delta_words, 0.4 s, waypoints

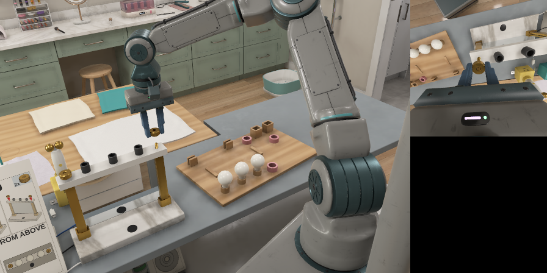R -159 480 844, 1 100 1, -91 1 -41, 26. Camera 759, -3 51 86, 100 5 0

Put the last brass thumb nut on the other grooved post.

R down 22 tipaway 0 close 10
